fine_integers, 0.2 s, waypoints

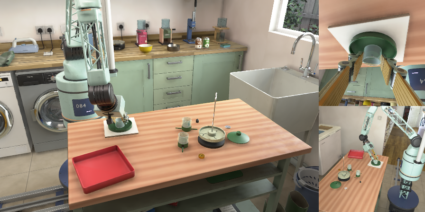R 474 168 51, -62 28 -73, -41 -91 0, 47. Camera 1646 1 703, -85 28 -44, 31 95 0
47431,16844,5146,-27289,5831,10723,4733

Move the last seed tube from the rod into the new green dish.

47441,16851,5148,-27322,5703,10663,6861
